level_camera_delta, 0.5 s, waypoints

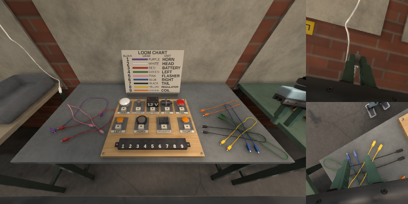R 466 309 212, -8 96 -28, -96 0 30, 30. L -499 -198 403, -1 31 95, -100 1 -2, 11. Base. Head 0 45. Camera 543, 0 70 71, 100 0 0

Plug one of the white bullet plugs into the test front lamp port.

R500500500 L500500500500500500490
